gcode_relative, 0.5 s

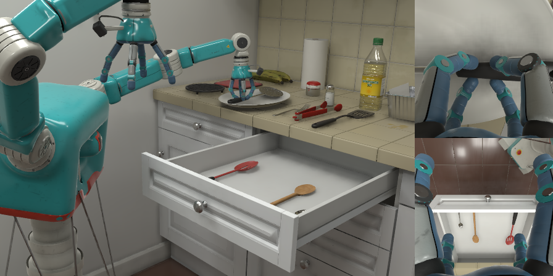R 340 -318 1167, 0 0 -100, 0 100 0, 126, tips 0 -73 123, 72 0 123, 0 72 123, -72 0 123. L 598 522 950, 7 -1 -100, 11 -99 2, 24, tips 0 19 121, 18 0 122, 0 -19 122, -20 0 121. Camera 523 -1318 1347, -3 95 -30, 100 4 2

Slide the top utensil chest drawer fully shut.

T2 G91 G1 X0.0 Y0.9 Z-0.6 A0.0 B0.0 C0.0 S51.9
T2 M100 (thumb) 0.0 12.9 2.6
T2 M100 (index) 16.9 0.0 4.6
T2 M100 (middle) 0.0 -16.3 4.4
T2 M100 (ring) -17.2 0.0 4.6
